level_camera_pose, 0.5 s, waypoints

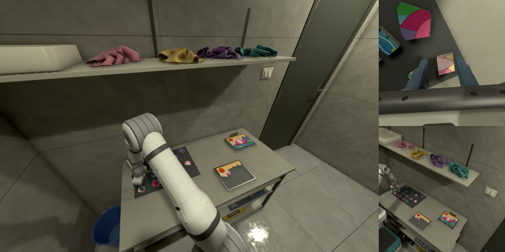R -293 765 460, 0 100 0, -3 0 -100, 46. Base. Camera 824, 0 56 83, 100 0 0
R427691365500600500497500400046 B500500500

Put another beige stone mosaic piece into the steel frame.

R421691364499600500506500400046
